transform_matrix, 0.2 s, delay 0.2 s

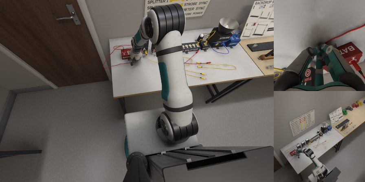R 675 82 781, 27 5 -96, 95 16 28, 0, tips 0 -6 148, 12 -3 149, 6 7 151, -6 7 151, -12 -3 149. Base. Camera 5 177 1539, 44 -7 -90, -17 -99 0
matrix: -0.170 0.947 0.274 0.675 0.985 0.164 0.045 0.082 -0.002 0.278 -0.961 0.781; gripper: 0.000; thumb: 0.000 -0.006 0.148; index: 0.012 -0.003 0.149; middle: 0.006 0.007 0.151; ring: -0.006 0.007 0.151; little: -0.012 -0.003 0.149
base: 0.000 0.000 0.000

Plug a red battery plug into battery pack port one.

matrix: -0.083 0.958 0.273 0.668 0.997 0.079 0.027 0.086 0.004 0.275 -0.962 0.777; gripper: 0.059; thumb: 0.000 0.027 0.121; index: -0.033 0.011 0.106; middle: -0.026 -0.036 0.105; ring: 0.026 -0.036 0.105; little: 0.031 0.010 0.106
